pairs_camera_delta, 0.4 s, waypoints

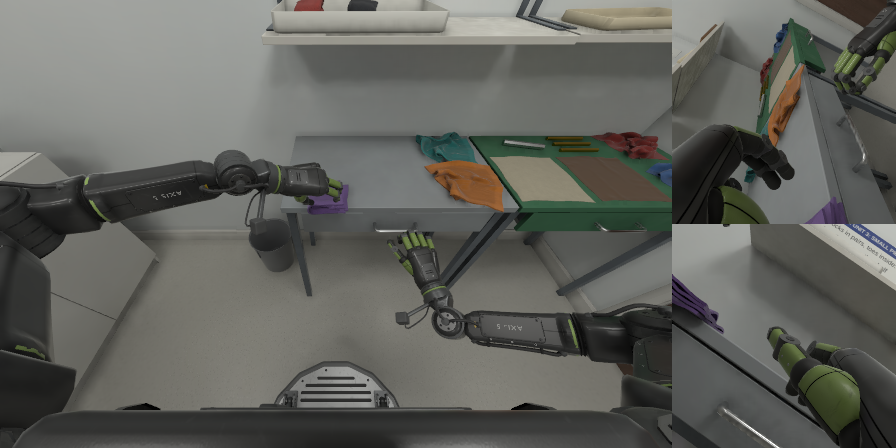R 192 78 657, -18 -23 96, -13 -96 -26, 0, tips 64 96 80, 23 81 105, 4 84 111, -13 79 105, -32 69 91. L -34 -64 571, 24 19 95, -96 22 19, 49, tips 15 -15 124, 24 -79 125, 7 -79 125, -10 -40 66, -21 -39 59. Base. Head 0 50. Camera 1279, 0 -64 -77

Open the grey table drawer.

R: position x=-3 y=-18 z=+36 rotation rx=+5.0 ry=-1.8 rz=-0.2 thumb thumb_x=+0 thumb_y=+0 thumb_z=-1 index index_x=+0 index_y=+0 index_z=+0 middle middle_x=+0 middle_y=+0 middle_z=+0 ring ring_x=+0 ring_y=+0 ring_z=+0 little little_x=+0 little_y=+0 little_z=+0 | L: position x=-28 y=+4 z=+12 rotation rx=-1.3 ry=+18.0 rz=-16.0 grip=+2 thumb thumb_x=+0 thumb_y=+2 thumb_z=+0 index index_x=+0 index_y=-2 index_z=+0 middle middle_x=+0 middle_y=-2 middle_z=+0 ring ring_x=+0 ring_y=+0 ring_z=+0 little little_x=+0 little_y=+0 little_z=-1
